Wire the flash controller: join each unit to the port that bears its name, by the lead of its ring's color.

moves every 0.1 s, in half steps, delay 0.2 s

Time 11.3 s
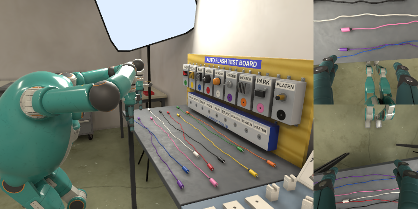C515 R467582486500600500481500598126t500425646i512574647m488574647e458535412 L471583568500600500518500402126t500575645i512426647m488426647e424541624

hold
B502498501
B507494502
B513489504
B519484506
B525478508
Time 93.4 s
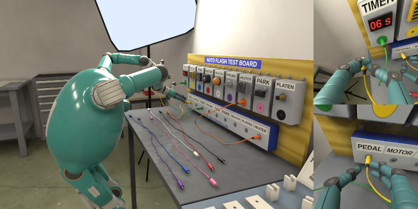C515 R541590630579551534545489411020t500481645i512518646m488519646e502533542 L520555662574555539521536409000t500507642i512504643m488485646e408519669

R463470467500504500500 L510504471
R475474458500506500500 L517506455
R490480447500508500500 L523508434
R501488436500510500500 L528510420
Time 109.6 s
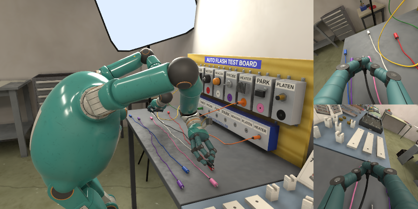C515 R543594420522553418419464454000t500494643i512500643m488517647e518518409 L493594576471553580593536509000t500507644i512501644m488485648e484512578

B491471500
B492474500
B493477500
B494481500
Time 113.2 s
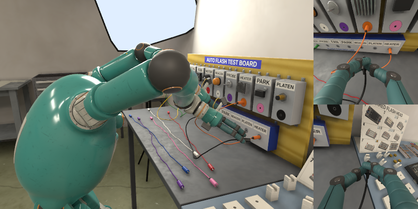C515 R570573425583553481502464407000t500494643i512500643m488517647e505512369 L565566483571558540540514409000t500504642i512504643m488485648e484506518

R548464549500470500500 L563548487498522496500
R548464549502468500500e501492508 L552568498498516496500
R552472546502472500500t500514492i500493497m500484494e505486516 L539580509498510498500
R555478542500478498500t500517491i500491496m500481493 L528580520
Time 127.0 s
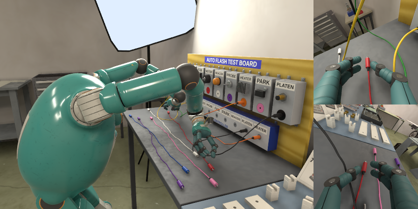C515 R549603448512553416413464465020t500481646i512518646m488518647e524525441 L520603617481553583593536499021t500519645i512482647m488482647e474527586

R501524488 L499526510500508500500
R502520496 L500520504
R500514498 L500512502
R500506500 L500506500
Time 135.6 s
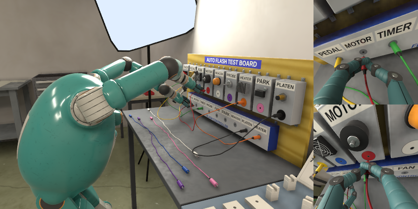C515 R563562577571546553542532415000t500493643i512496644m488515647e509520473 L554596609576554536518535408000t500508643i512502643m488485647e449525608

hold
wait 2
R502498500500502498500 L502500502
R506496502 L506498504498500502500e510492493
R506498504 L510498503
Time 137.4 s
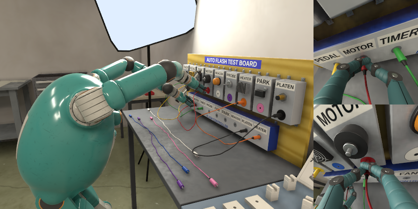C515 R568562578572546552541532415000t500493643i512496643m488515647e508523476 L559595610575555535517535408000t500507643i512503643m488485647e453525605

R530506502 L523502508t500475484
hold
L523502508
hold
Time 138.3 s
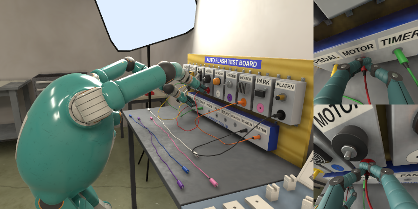C515 R569562579572546552541532415000t500493642i512494643m488514646e508525477 L560596610575556535518535408000t500507642i512505642m488485647e455525604

R502500500500500500500t500499500i500501500m500501500 L500500500t500501500i500499500m500499500
Rt500498500i500502500m500502500 Lt500502500i500498500m500498500
R500498498t500497500i500503499m500503500 L500500498t500503499i500496499m500497499
R492498497t500493501i500512501m500506500 L494498494t500507500i500488501m500495499
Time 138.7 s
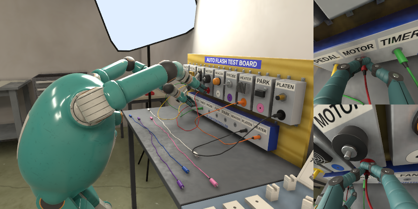C515 R569562579572546552541532415000t500491643i512496644m488516647e508524476 L560596610575556535518535408000t500509643i512503643m488483647e454525605

R479494493t500493502i500518503e497476492 L483494487t500507502i500482503m500495499
R467488490t500493502i500518503m500502500 L475488482t500506503i500483504e486484505
R455478487m500498499 L468482472t500504502m500501500
R447468484t500497501i500507501m500497500 L467476466t500503501i500494501m500503500
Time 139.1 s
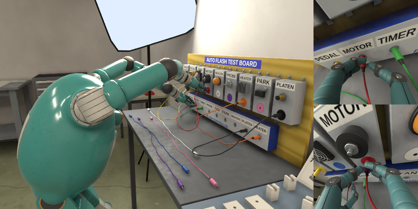C515 R566561578572546552542532415013t500485644i512509645m488521647e508521475 L558595608575556535517535408014t500515644i512491645m488478646e452524606

R438466478498502502500 L469472462
R432456475498504502500 L475456462i500498500
R423462468494510502500t500499500m500499500 L480438467m500501500
R419474460492516505500 L484424473e477458492
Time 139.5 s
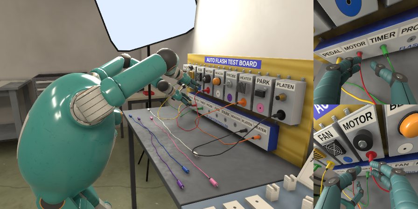C515 R554554573572546552541532414020t500481645i512518646m488519647e507512471 L551589601575556535518535408021t500519645i512483646m488480646e447520607

R422488452490520505500 L487410483e471456492
R429506441486524505500 L487404489e466460495
R443516432484528507500 L485402493498496500500e467460492
R456530421484530507500 L481416493498492502500
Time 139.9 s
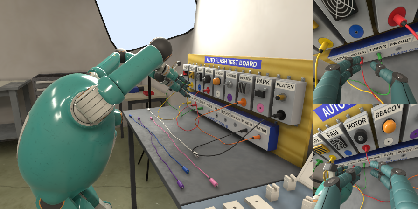C515 R537549563577551540529528408021t500481645i512518646m488519647e502502468 L547571596575556535518535408021t500519645i512482646m488481646e442512606

R472534414484530507500e489482493 L475432490500488500500
R485538407484530507500e497486488 L467454486502480500500
R491540404482530507500e503492486 L457476485502472500500e504492494
R493542402483532509500 L453492481500466500500e514496493
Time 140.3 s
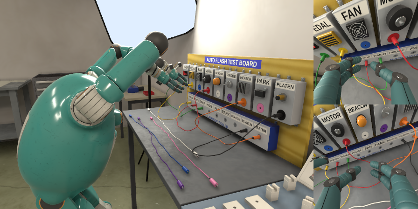C515 R529556545580557517508518402021t500480645i512518646m488519647e498496467 L542554594572556541524534409021t500519645i512482646m488481646e435504604

R491542404485532509500 L449504484500464500500e521490484
R491538406484530507500 L447500482502462500500
R491540404482530507500 L444504480502462500500
R493540404482532507500 L446502480500462500500
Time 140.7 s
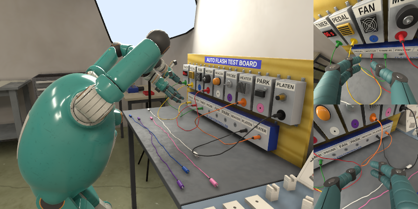C515 R527564523578562492484506401021t500480645i512518646m488519647e500495464 L531552591560555558546535418021t500519645i512482646m488481646e437502602

R493540404484532507500 L449504482500462502500
R493540404484532507500 L449506484500462502500
R493540404484530507500e517512483 L447508484500462500500e528482468
R493540404484530507500 L445514488500462500500e524480466
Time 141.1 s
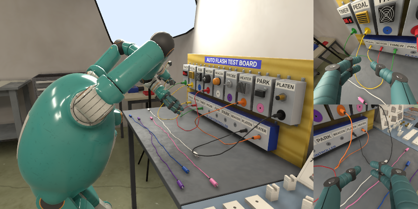C515 R525573501570564467462493408021t500480645i512518646m488519647e504497460 L519553587541555573567535435021t500519645i512482646m488481646e443498596

R491540404482530507500 L444526498502462500500e522490476
R493540404482530507500 L444540508502464500500e521504488
R493540404484530507500 L443558520500466502500
R493540404484530505500 L442568526500466500500
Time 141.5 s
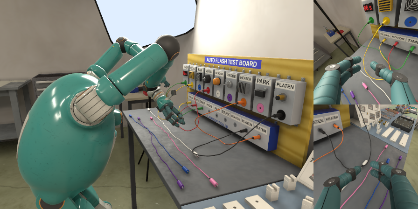C515 R523582479556561445443480420021t500480645i512518646m488519647e508500456 L506557586520554582583535457021t500519645i512482646m488481646e448495590

R493540408484528505500 L440574530500464500500
R496540412486526507500 L438576533500464500500
R498542422490522505500 L434572529500466500500e509532517
R501542438492516503500 L430566523500466500500
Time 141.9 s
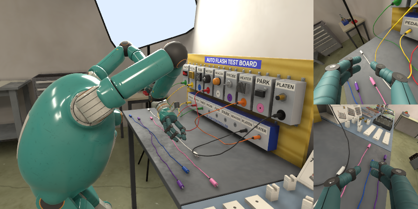C515 R521590458540556427429469437021t500480645i512518646m488519647e514506449 L492572592498554584591536480021t500519645i512482646m488481646e453501592

R503538456494510502500 L425560516500464500500
R504532472 L421554512500462500500
R505524484 L422548508500466500500
R501516492e502508504 L426546507500468500500
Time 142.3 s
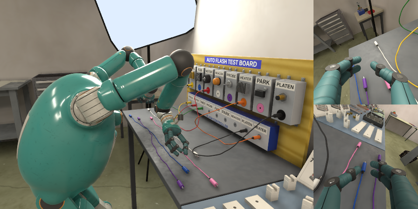C515 R521599446530553421423464447021t500480645i512518646m488519647e519513444 L476586597476553581593535505021t500519645i512482646m488481646e454508597

R502508498500500500500e499502508 L438546509500474500500
L453544512500482500500
L469538512500490500500
L485530511
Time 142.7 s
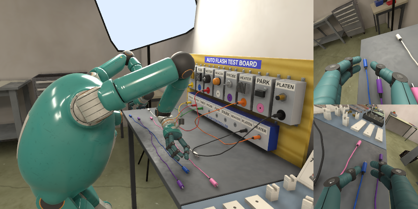C515 R522602444530553421423464447021t500480645i512518646m488519647e520515444 L460596599459553574590535525021t500519645i512482646m488481646e452515601

L493520509500498500500
L496512506
hold
hold
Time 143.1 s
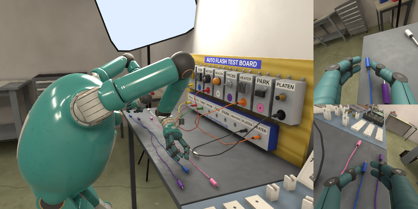C515 R522602444530553421423464447021t500480645i512518646m488519647e520515444 L457602601456553573589535528021t500519645i512482646m488481646e452519604

hold
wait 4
R502504494500502500500 L498502504500502500500
R505508488500504500500 L495506510498506502500
R507516481500504500500 L489514517498508502500e492502505
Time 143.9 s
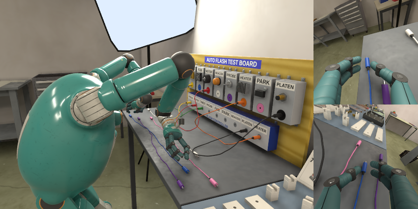C515 R522602444530553421423464447021t500480645i512518646m488519647e520515444 L457602601456553572589535528021t500519645i512482646m488481646e452520604

R508522477500504500500 L488522521500508500500
R507524483 L491524517500506500500
R503524492 L495526508500504500500
R500518498 L498520504
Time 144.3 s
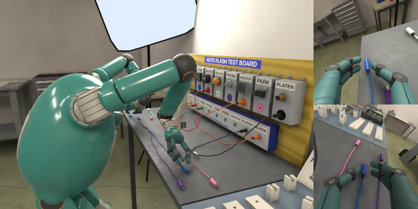C515 R523605440528553420422464449021t500480645i512518646m488519647e521517441 L455605604459553574590536524021t500519645i512482646m488481646e450520605

R500512500 L500512500
hold
R500502500 L500502500
hold
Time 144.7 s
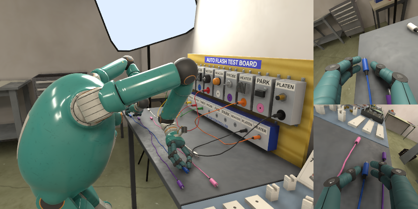C515 R524609439527553420421464450021t500480645i512518646m488519647e522520442 L454609606461553575591536522021t500519645i512482646m488481646e451523605

hold
R500502502t500504500i500496500m500495499 L500502498t500496500i500504500m500504500
R502506502500502500500m500494499 L498506498
R500508500t500504500i500495500m500495500 L498508500t500496500i500504500m500505500
R498508498t500504500i500495500m500495500 L500508500t500496500i500505500m500505500
R498510498t500503501i500495500m500496500 L500508500t500497500m500505500
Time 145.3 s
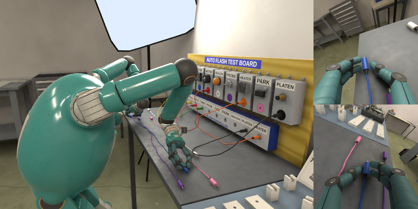C515 R524610439527553420421465450015t500484645i512516646m488516646e523520442 L454610605461553575591536522016t500516645i512484646m488483646e452523605

R500510498t500498501i500495500m500500499 L498510500t500497501i500505500m500501500
R498510498i500495500m500500499 Lt500503501i500505500m500500499
Ri500495500 Li500505500
Ri500495500 Li500505500
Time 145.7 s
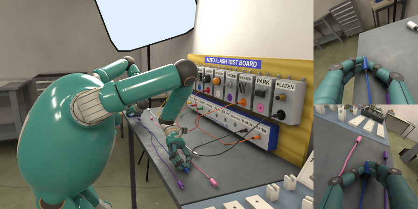C515 R524610440527552419421465450007t500488645i512510647m488515647e523521442 L454611605461553575591535522008t500511644i512489646m488485647e453524605

Rt500508497i500493496m500491497 Lt500502501i500500499
Rt500520490i500485491m500481492 Lt500490496i500508496m500510497
Rt500528483i500479487m500474487 Lt500479489i500516491m500519492
R498508498502500502500t500525484i500484490 Lt500472483i500522488m500526488
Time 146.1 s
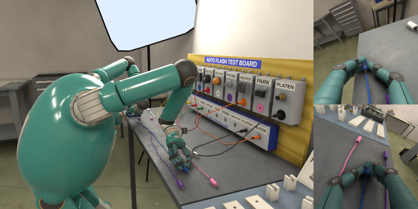C515 R524610440528552419421465450004t500489644i512505646m488515646e523521443 L454611605461553576591535522006t500511644i512494646m488484646e453524605

Rt500523485i500486492m500473487 Lt500475484i500517490m500527487
Rt500523486m500474488 Lt500477486i500514492
Lm500528487
hold
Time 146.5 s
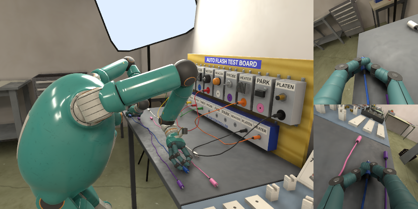C515 R524611439527552419421464450000t500493642i512497641m488515646e523521442 L454611605461553575591536522000t500506642i512502642m488484646e453524605

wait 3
R498504498 L498502500
R498500498t500522487m500473487 L498498498
R496490500m500472487 L498490498
R496480502 L500480498t500479488i500511493m500527487
R496470506t500518491i500491495m500475489 L504470494t500485492i500507496m500523490
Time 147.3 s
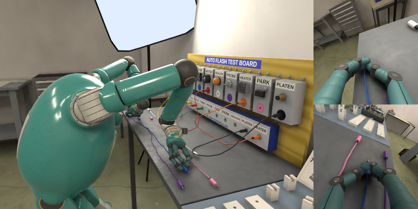C515 R524610439527553419421464450000t500493642i512497642m488515646e523521442 L454611605461553575591536522000t500506642i512502642m488484646e452524605

R497466508t500512494i500495497m500480491 L503466492t500490496i500503499m500518493
R496472506t500507498i500499500m500484494 L503472492t500493498i500501500m500515494
R498482506t500507497i500499500m500485494 L502482494
R500492504 L502490498502500502500t500491496i500503499m500515494
